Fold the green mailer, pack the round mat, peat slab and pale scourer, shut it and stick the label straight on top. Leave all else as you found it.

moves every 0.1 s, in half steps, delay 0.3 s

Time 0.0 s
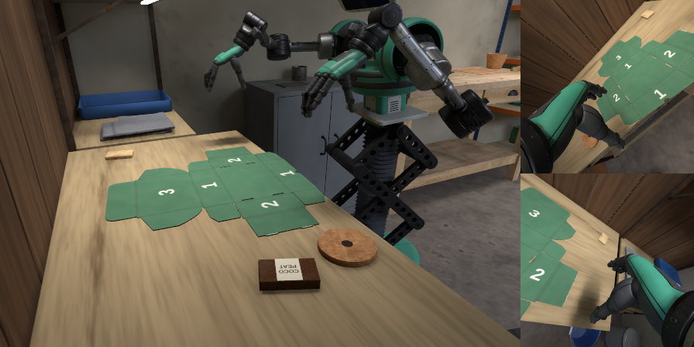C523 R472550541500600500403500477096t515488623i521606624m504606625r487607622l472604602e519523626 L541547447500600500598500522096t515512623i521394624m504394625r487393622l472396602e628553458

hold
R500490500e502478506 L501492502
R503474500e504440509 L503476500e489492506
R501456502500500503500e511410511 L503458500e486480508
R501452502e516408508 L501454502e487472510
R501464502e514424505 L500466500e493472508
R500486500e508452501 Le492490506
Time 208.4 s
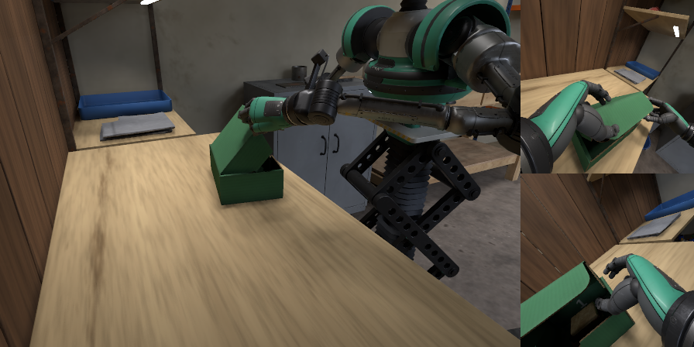C523 R497569495442534426419483556058t515511625i524584626m506583626r490541563l479540557e563563599 L503553446496555583598517493051t515486624i524420625m506420626r490460566l479461559e610535378

R430502531517486482500r500499501e469446519
R414504516520484477500e453456498
R410504508523482477500
R421504502524480482500
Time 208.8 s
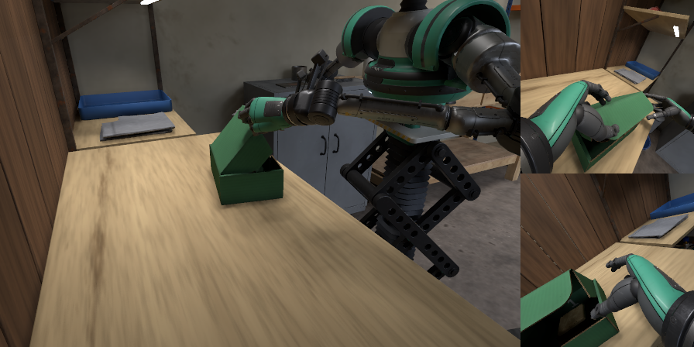C523 R493569504451541423413485547094t515493625i524602625m506602626r490541565l478539559e563551610 L503553446496556583598517493051t515486624i524420625m506420625r490460566l479461559e610535378

R435502494524476489500
R452500486524474499500
R467498480523472507500
R477498477523472510500 Lm499502500
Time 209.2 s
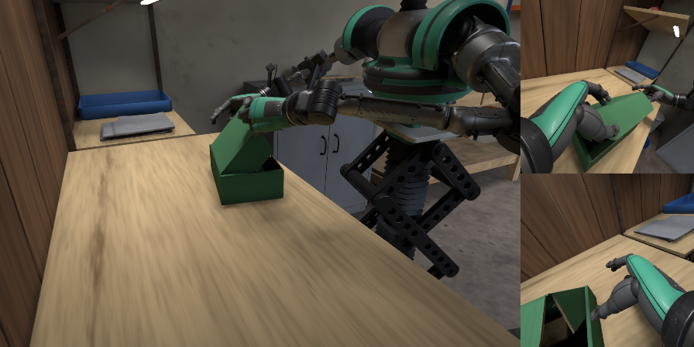C523 R476571506468559426406491534096t515491624i524602626m506602625r490540566l478540559e554543609 L503553446496555583598517493051t516486624i524420625m506421625r490460566l479461559e610535378

R479498476523470513500
R479498473523470513500 Lm500502501
R478498474523470513500
R478498474524470512500
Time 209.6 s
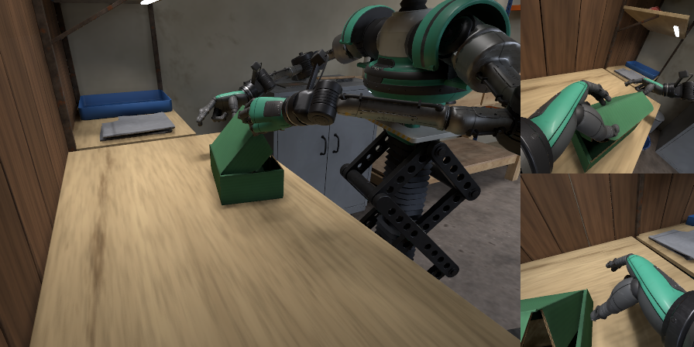C523 R468571503480570432402485514096t515491624i524602626m506602625r490540566l478540559e548539606 L503553446496556583598517493051t515486624i524420625m506421625r490460566l479461559e611535378

R478498474524470512500
R479498473523470513500
R479496476523470513500e460466460
R479498476523470513500e460464458 Lm499501499
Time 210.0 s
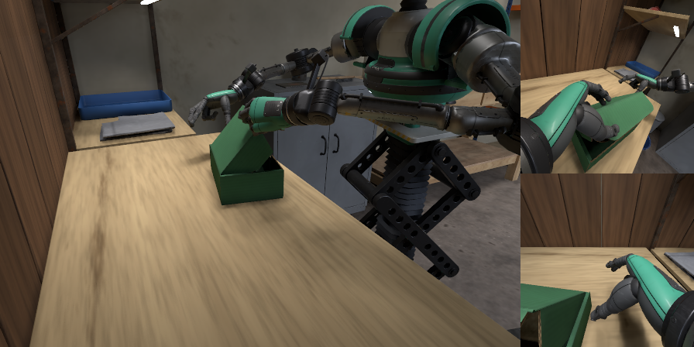C523 R464571498487579440403477490096t515491624i524602626m506602625r490540566l478540559e541535602 L503553446496556583598517493050t515486624i524420625m506421626r490460566l479461559e611535378

R479496476523470513500e460462455
R481498475523470513500
R479496473523470513500
R481498472524470515500 Lm500501500
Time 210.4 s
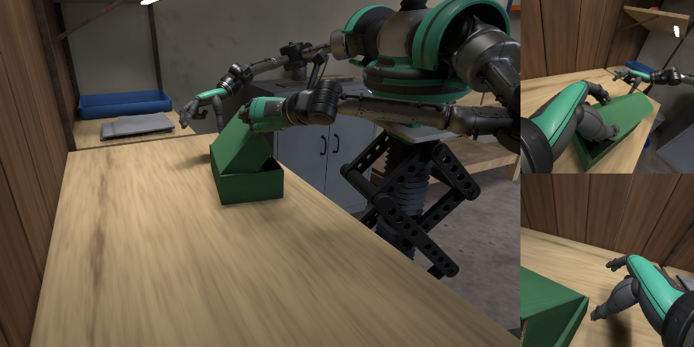C523 R459571493492586450410472466096t515491624i524602626m506602625r490540566l478540559e534529596 L503553446496556583598517493050t515486624i524420625m506421626r490460566l479461559e611535378

R482500473524470515500
R485502474523470513500
R490502470520468510500
R499504463518466507500
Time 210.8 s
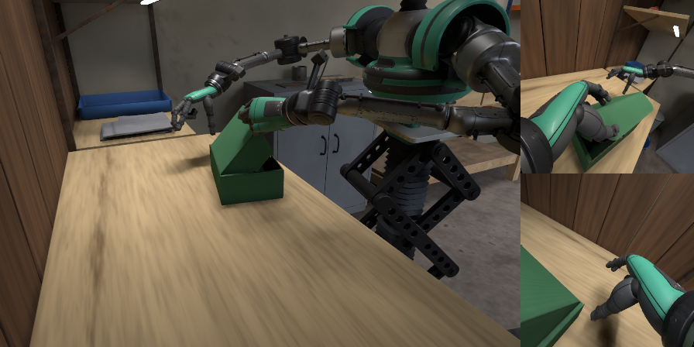C523 R454571489493593463422472444096t515491624i524602626m506602625r490540566l478540559e529523587 L503553446496556583598517493051t515486624i524420625m506421625r490460566l479461559e610535378

R511508459515466503500
R519510455513464500500
R523512455512462499500
R525512451512462499500
